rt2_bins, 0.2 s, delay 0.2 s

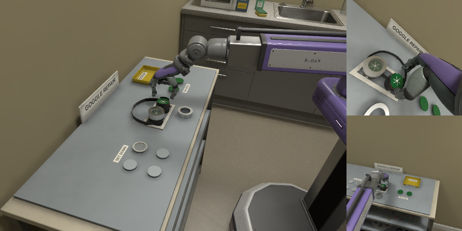R 714 -100 928, 0 1 -100, 96 -27 0, 57, tips 15 12 122, 24 83 123, 6 84 123, -9 32 78, -18 33 70. Base. Camera 686 752 1467, -2 -80 -60, -100 -2 5

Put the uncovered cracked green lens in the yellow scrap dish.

0 128 128 123 128 127 128 99 128 128 128 128 128 128 128 128 128 128 128 128 128 128 128 128 128 128
